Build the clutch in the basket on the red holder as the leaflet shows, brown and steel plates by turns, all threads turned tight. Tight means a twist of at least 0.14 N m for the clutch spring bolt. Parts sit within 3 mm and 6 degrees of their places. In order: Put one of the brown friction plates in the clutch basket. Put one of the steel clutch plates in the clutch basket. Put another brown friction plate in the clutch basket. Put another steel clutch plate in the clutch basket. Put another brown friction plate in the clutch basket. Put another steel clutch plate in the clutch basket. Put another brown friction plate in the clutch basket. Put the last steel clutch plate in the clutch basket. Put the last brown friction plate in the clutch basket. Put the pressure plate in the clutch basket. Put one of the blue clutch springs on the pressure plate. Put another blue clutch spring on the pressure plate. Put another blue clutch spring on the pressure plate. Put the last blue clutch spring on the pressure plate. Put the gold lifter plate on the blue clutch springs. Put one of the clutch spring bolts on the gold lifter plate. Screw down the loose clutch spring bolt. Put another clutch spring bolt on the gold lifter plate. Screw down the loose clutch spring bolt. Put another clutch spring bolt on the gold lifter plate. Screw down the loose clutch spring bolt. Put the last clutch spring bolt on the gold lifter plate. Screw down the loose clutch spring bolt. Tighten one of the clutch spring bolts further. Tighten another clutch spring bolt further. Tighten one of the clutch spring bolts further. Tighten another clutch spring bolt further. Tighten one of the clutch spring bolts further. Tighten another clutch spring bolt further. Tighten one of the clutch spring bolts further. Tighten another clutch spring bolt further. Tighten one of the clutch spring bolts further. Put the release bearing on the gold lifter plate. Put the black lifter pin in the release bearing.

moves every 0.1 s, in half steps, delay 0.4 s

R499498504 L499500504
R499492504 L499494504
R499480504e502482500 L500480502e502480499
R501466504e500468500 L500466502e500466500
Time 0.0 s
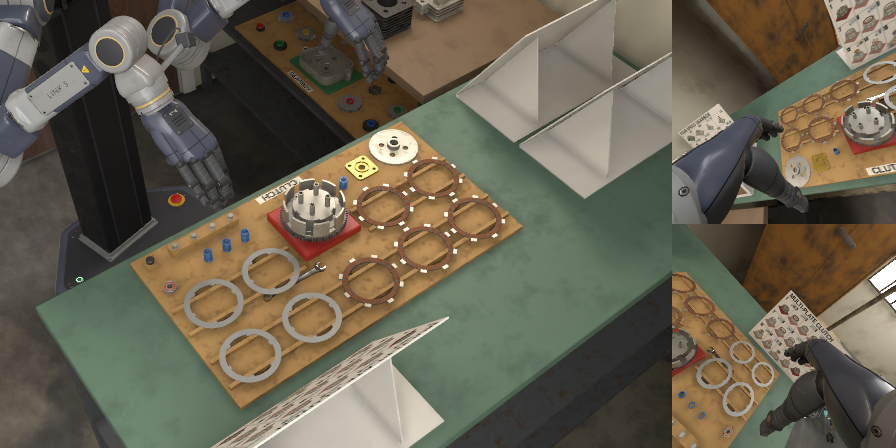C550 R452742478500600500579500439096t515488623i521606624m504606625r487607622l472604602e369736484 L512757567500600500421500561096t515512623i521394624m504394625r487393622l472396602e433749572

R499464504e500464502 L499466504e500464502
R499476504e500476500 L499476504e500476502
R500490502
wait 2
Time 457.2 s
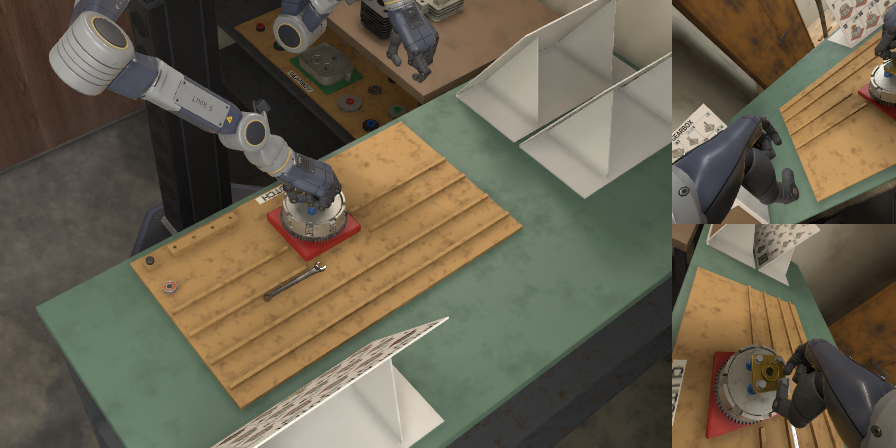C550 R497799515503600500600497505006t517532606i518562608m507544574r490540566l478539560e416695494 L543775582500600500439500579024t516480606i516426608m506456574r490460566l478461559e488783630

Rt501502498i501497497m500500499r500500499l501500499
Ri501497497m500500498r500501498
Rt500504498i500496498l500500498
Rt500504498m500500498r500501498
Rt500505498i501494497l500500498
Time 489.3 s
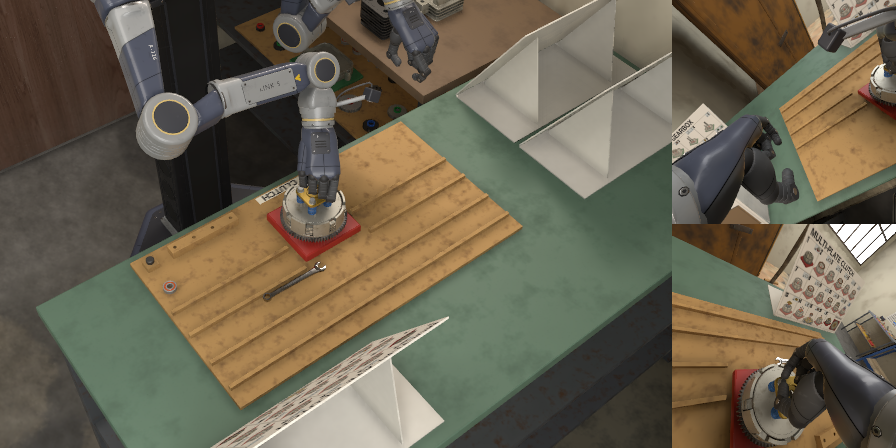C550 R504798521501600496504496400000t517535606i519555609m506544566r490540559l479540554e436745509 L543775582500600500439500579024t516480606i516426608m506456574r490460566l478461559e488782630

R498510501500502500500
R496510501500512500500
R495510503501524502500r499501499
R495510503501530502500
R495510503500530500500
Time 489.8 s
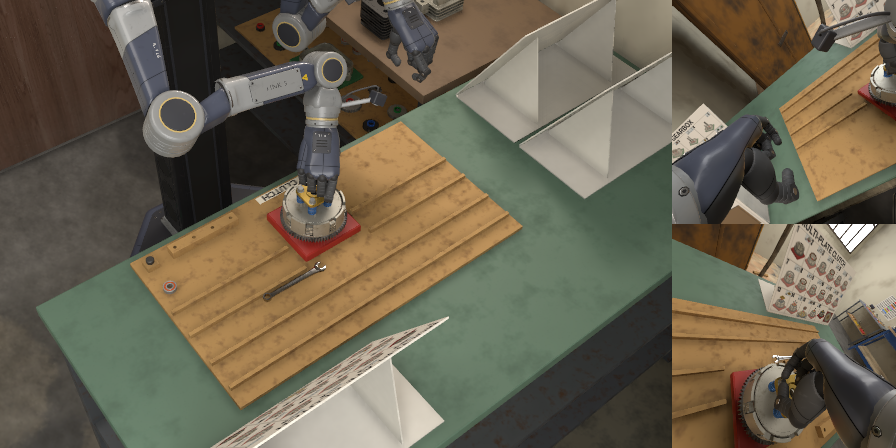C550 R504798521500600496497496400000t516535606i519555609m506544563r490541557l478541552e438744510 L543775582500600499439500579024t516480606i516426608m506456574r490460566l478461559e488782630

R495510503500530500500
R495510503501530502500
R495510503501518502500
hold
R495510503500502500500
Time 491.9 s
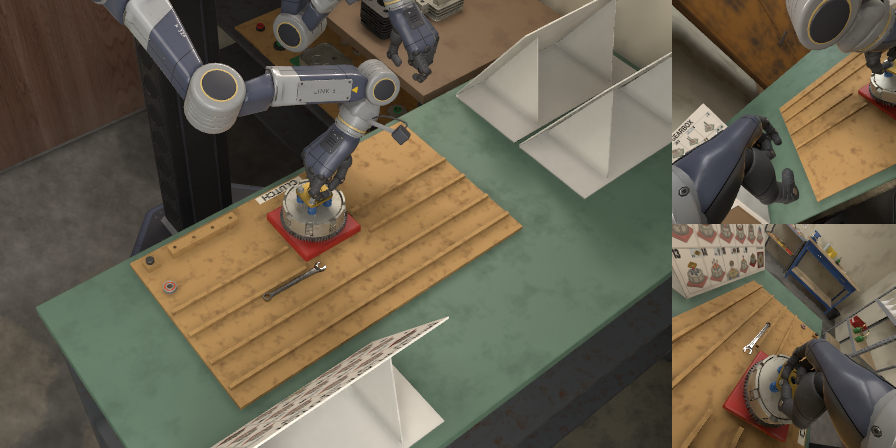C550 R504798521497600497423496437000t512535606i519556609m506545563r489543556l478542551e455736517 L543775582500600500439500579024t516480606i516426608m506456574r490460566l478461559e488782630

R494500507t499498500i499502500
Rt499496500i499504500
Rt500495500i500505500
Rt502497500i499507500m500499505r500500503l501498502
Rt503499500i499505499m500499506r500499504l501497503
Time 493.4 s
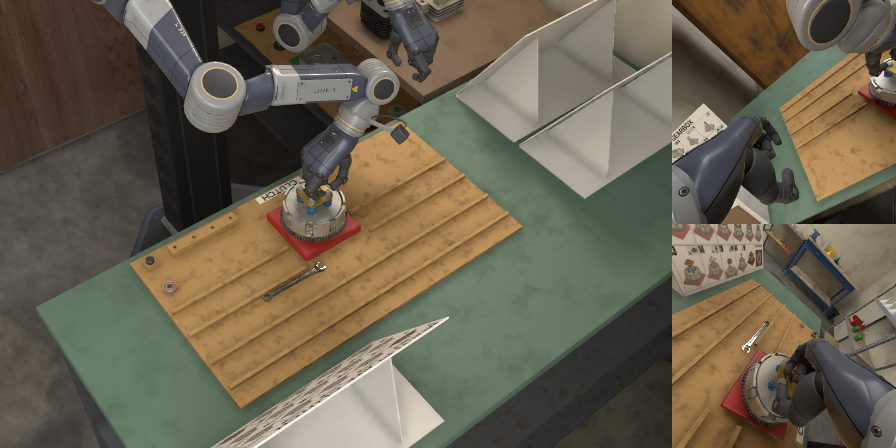C550 R503798521497600498423496437006t517532606i518562607m506544573r490540566l479539559e455735516 L543775582500600499439500579024t516480606i516426608m506456574r490460566l478461559e488782630

R489498510500406500500t500499501m500500501e459468457
R489500510500406500500e453462456
R489498510500408500500e447458456
R491498510500408500500e444454460
R491500512500406500500e434450459
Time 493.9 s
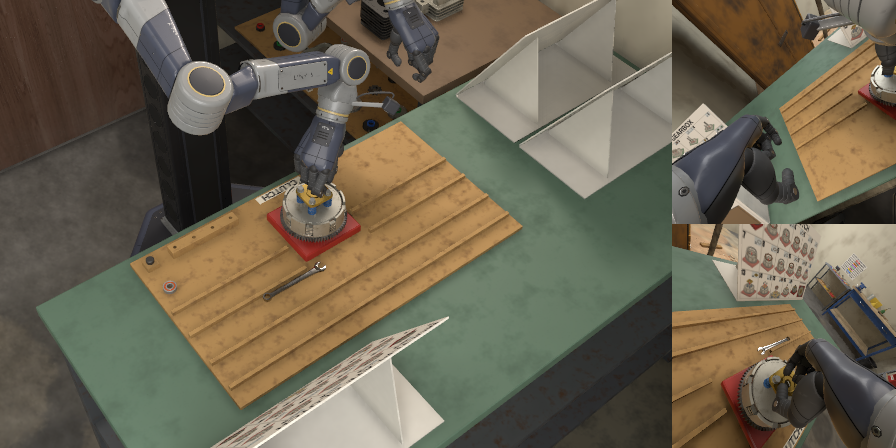C550 R502796523499600497470496405006t518532606i518562607m506543574r490540566l479539559e450730510 L543775582500600499439500579024t516480606i516426608m506456574r490460566l478461559e488782630

R491500512500406498500e430444465
R493498511502406499500e425442470
R493498511502406500500e431442477
R493498511500414500500e447442487
R496504507500446498500e474466496
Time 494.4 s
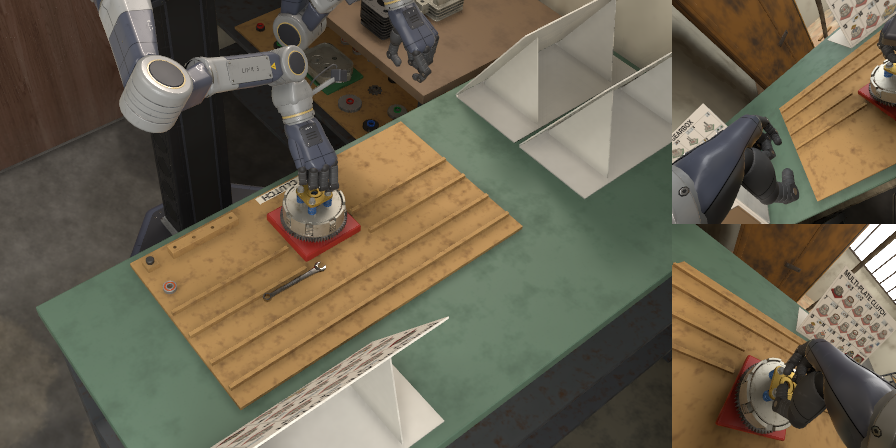C550 R500796525501600496549496413006t517532607i518562607m506543574r490541566l479539559e436718498 L543775582500600499439500579024t516480606i516426608m506456574r490460566l478461559e488782630

R500508502
R502508500
R502506500
R500504500
hold
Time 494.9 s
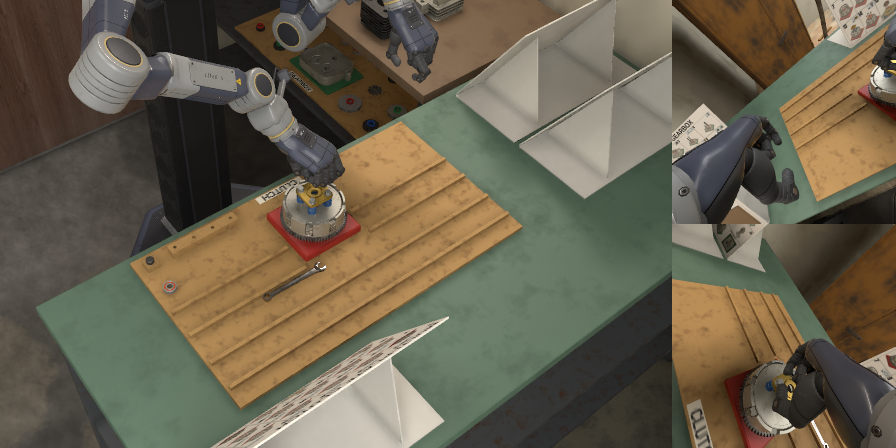C550 R498797528503600498596497473006t517532607i518562607m506543574r490541566l479539559e421703493 L543775582500600500439500579024t516480606i516426608m506456574r490460566l478461559e488782630

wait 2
Rt500505500i501495500
hold
Ri501495500
Rt500498499i500495500
Rt500497499i500495500
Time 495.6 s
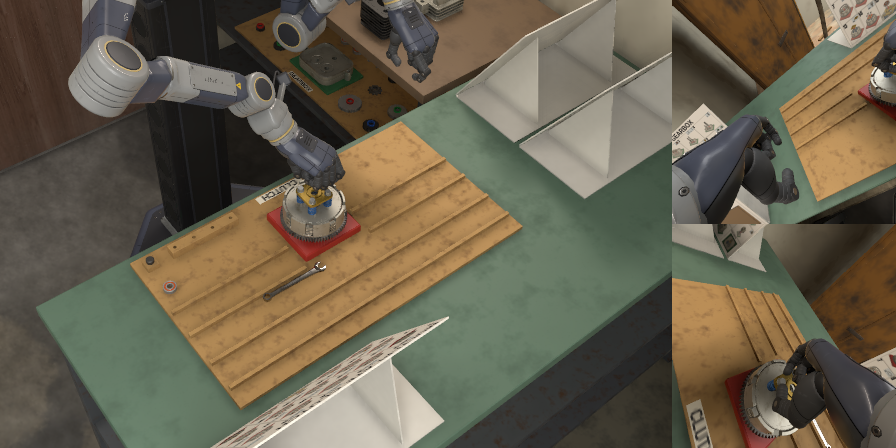C550 R499798528503600499596496472006t517532607i518562607m506543574r490541566l479539559e421705493 L543775582500600500439500579024t516480606i516426608m506456574r490460566l478461559e488782630

Rt500498500i500500499
R498502501t501508496i502493495m500500498r500500498l500500499
R498504501t502518490i503485489m500500497r500500497l501500498
R498506501500502500500t503523485i504480485m500500497l501500497
R499508504500504500500m500500497r500500497
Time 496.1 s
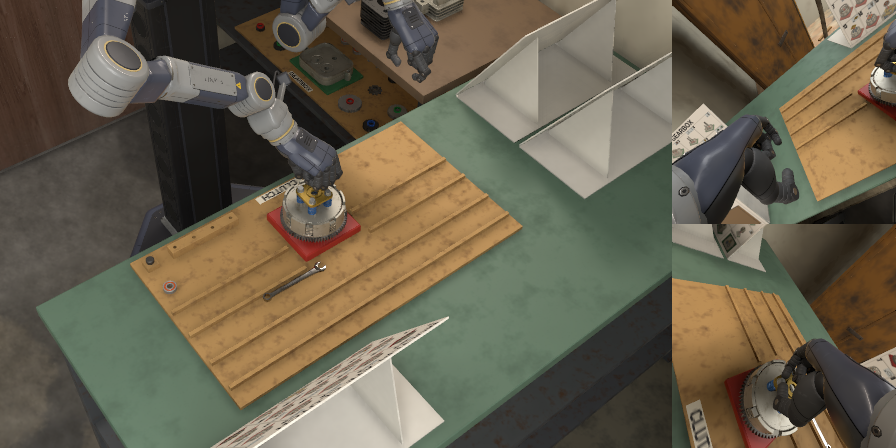C550 R499798528504600499596496472000t517534606i519556608m506543574r490541566l479539559e421705493 L543775582500600500439500579024t516480606i516426608m506456574r490460566l478461559e488782630

R498508501500516500500m500500497r500500497l501501497
R498508501500526500500i504479485m500500497r500500497
R498508501500532502500m500500497r500500497l500500498e516532504
R498508501500534502500m500500497r500501497l500500498e521530505
R498510501502532500500e519530507
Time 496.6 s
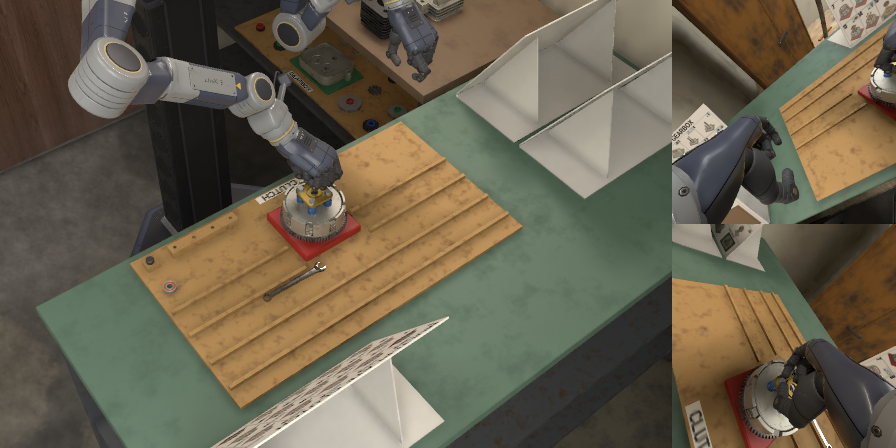C550 R499798528504600499596496471000t517535606i519555607m506543571r490540563l479539556e421706493 L543774582500600499439501579024t516480606i516426608m506456574r490460566l478461559e488782630

R496510501502530500500m500500497r500501497l500501498e515530506
R496510499500520500500e513520505
Re507512504
Rm500501499r500501499l500501499
R498510501500502502500
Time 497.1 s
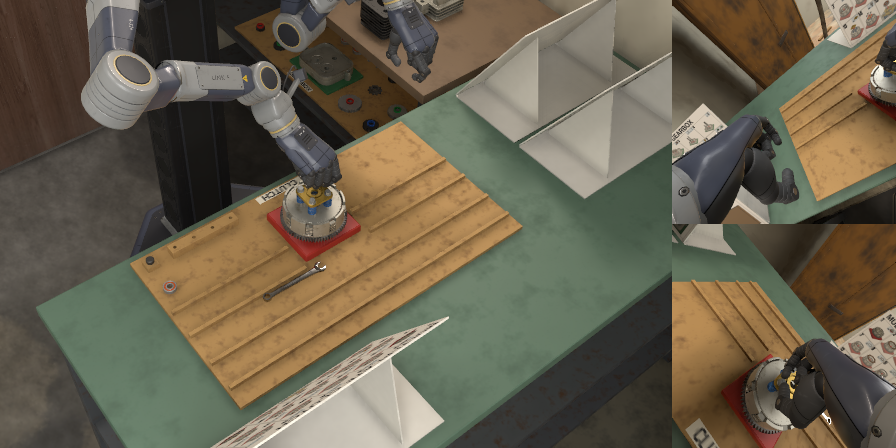C550 R499798528503600498586496448000t515535606i519556608m506543566r490541559l479540553e424713494 L543775582500600499439500579024t516480606i516426608m506456574r490460566l478461559e488782630

hold
hold
R498510501500514500500
R498510501500528500500
R498510501500534502500t507522485i505478483r499501500l500501500
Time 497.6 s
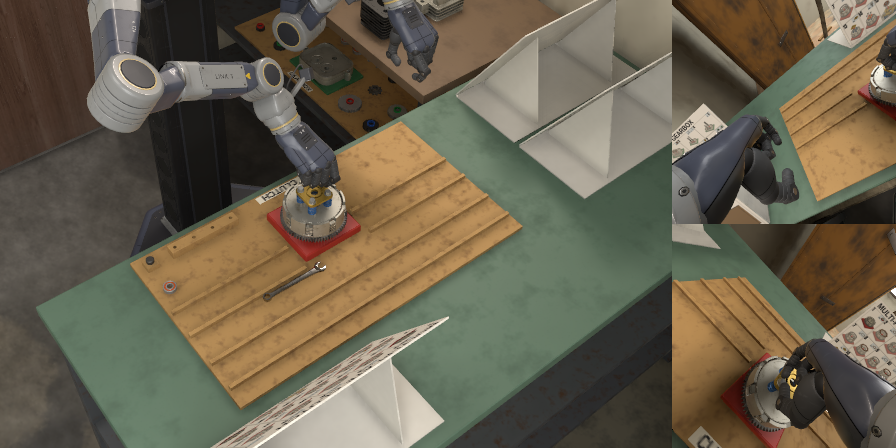C550 R499798528503600498579496439000t515535606i519556608m506544563r490542556l478541551e426715495 L543775582500600499439500579024t516480606i516426608m506456574r490460566l478461559e488782630

R498510501500534502500e526526510
R498510501500534500500e528524513
R498510501500532502500e527526515
R498510501501520502500e516518510
hold
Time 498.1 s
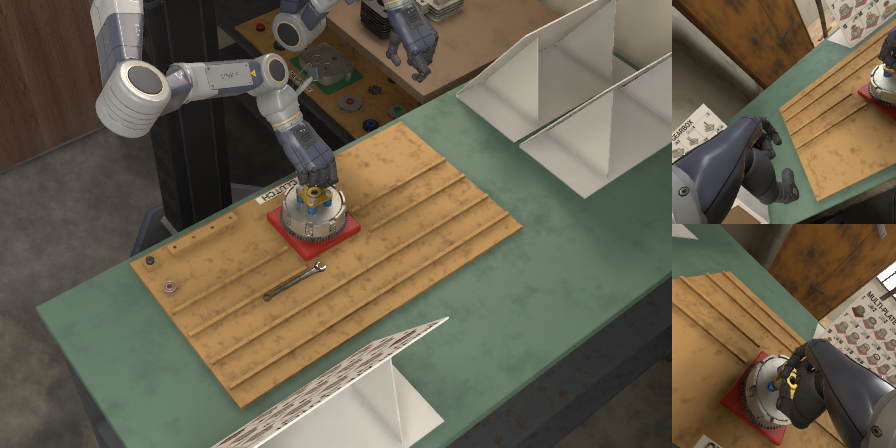C550 R499798528503600497568496427000t514535606i519556608m506544563r490542556l478542551e428719496 L543775582500600500439500579024t516480606i516426608m506456574r490460566l478461559e488782630

hold
R500506502t505512494i502488493
R500504502t499500500i500499500
R500502502t500498500i499501500
R501500502t499497500i498503500
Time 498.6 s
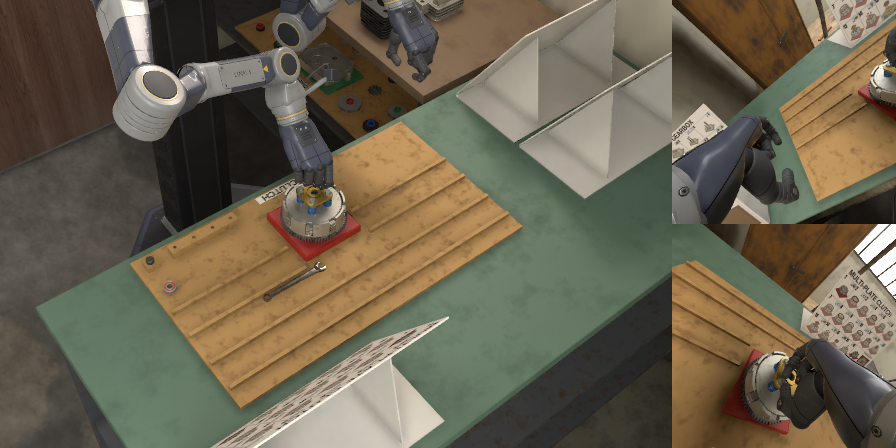C550 R498798528502600497552496415000t513535606i519556608m506544563r489543556l478542551e433722498 L543775582500600499439500579024t516480606i516426608m506456574r490460566l478461559e488782630

Rt500496500i499505500
Rt501495500i499507500m500499503r500499502l500499501
Rt503498500i499507500m500500506r500500504l501498505
Ri499504500m500499507r500499504l500499503
Rt503501500i500501500m500500506l501499505
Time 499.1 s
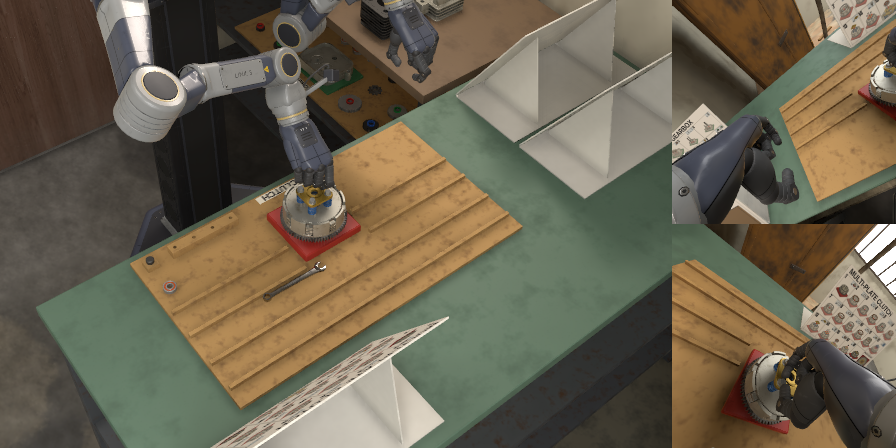C550 R499799528502600497552497415002t513533606i519557608m506544563r489543556l478542551e433723498 L543775582500600500439500579024t516480606i516426608m506456574r490460566l478461559e488782630

Rm500500505r501497504l500500503
R498494501t500496500i499504500
R494472499498502500500t500491502i499508500r500499504l500500502
R483452492498504500500m500500501l501499502
R450458469500512500500t500495500r500501502l501499502e451472480
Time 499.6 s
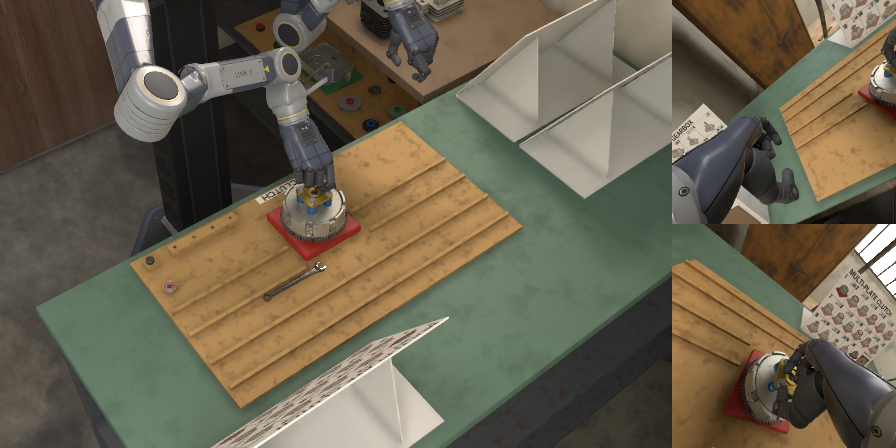C550 R498798528502600497552497415009t516530606i518564608m506543571r490542561l478540555e433723498 L543775582500600500439500579024t516480606i516426608m506456574r490460566l478461559e488782630

R416476447500520500500e420472475
R400494435500524500500e402478479
R398504434500526500500e393484485
R398516434500524500500e394490497
R402528437500524500500e396492504
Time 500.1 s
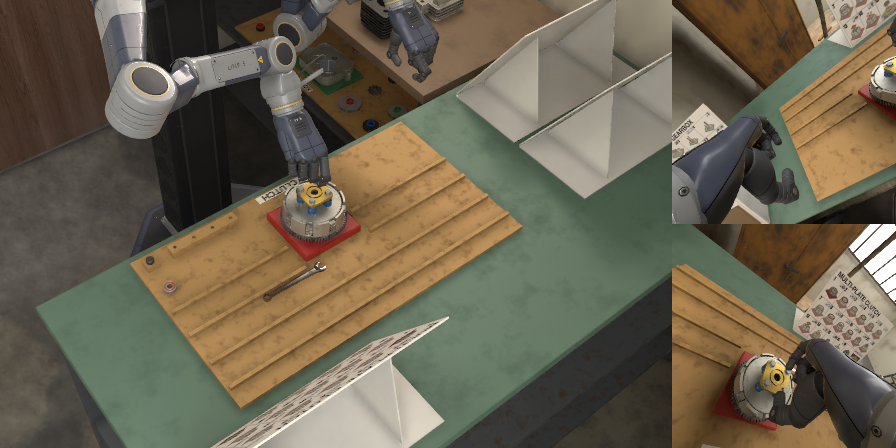C550 R494791524502600496548496412021t517522608i517572608m506544574r490540566l479539559e428718496 L543775582500600499439500579024t516480606i516426608m506456574r490460566l478461559e488782630

R403538440500524500500e406496513
R405544440500524502500e416498517
R405548440500524502500e423498521
R407548441500524500500e426496523
R407546441500522500500e415516537
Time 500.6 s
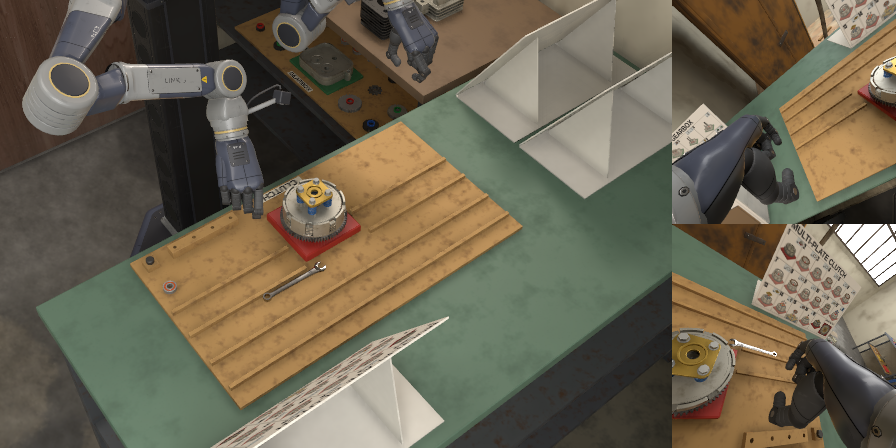C550 R466794506501600496526496404022t517521607i517572608m506544574r490540566l479539560e399714493 L543775582500600500439500579024t516480606i516426608m506456574r490460566l478461559e488782630

R413546444500522500500e410542550
R434546459500516500500e435550546
R459542476498510500500
R482526489
R497506497500502502500
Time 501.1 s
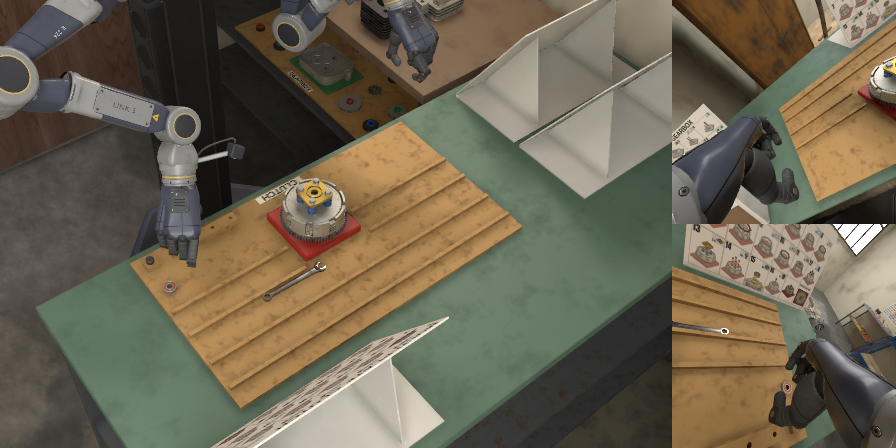C550 R440807488500600497504497400022t517521607i517572608m506544574r490540566l479539560e375715500 L543775582500600500439500579024t516480606i516426608m506456574r490460566l478461559e488782630

R501498502
hold
hold
hold
hold
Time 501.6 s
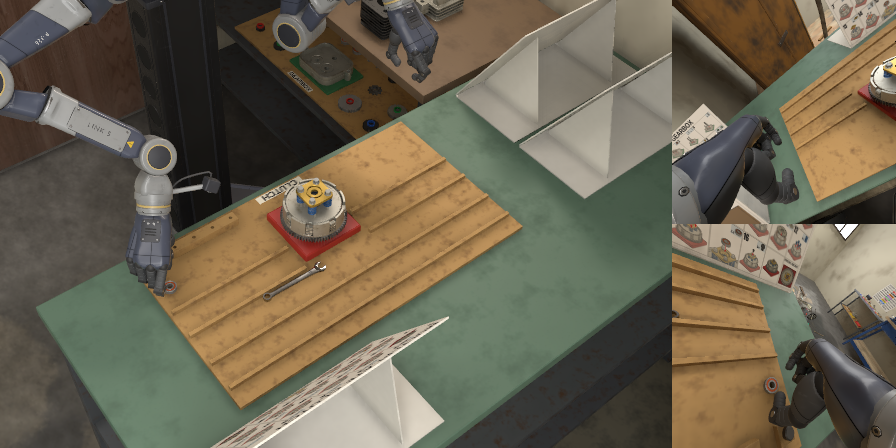C550 R430816482500600497495497400022t517521607i517572608m506544574r490540566l479539560e366723506 L543775582500600500439500579024t516480606i516426608m506456574r490460566l478461559e488782630

R501500502
hold
R501498502
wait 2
R500518502e493526513
R500534502e491548522
R500536500
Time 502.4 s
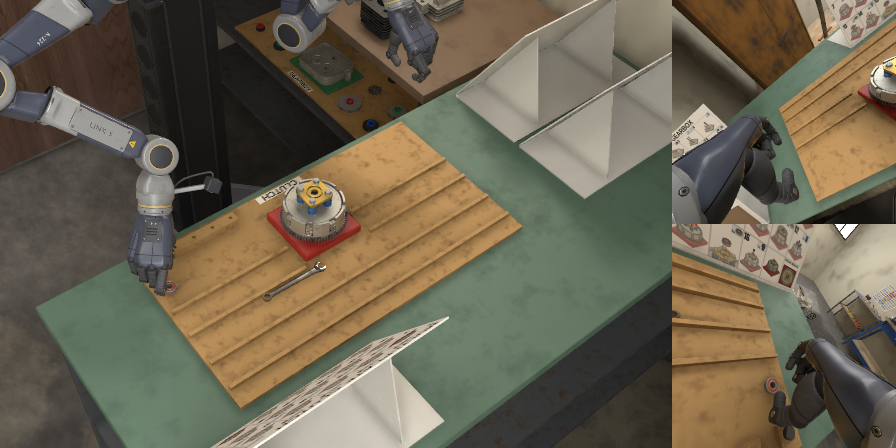C550 R430816482499600497495497400022t517521607i517572608m506544574r490540566l479539560e366723506 L543775582500600500439500579024t516480606i516426608m506456574r490460566l478461559e488782630

R500528500
R501514502
hold
hold
Rt500505500i500495500
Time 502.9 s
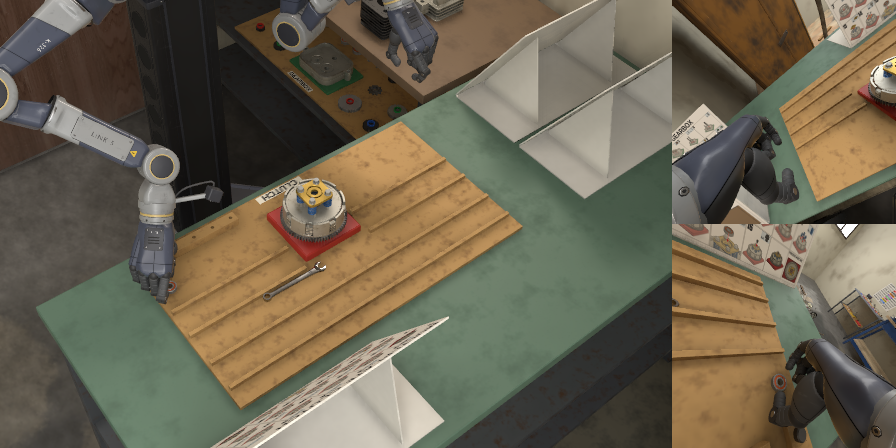C550 R430821482499600497495497400022t517521607i517572608m506544574r490540566l479539560e365730509 L543775582500600500439500579024t516480606i516426608m506456574r490460566l478461559e488782630

hold
R500500502i500495500
Rt501502500i501495500
Ri501495500
R500498502t500502500i500495500
Rt499500499i500499499
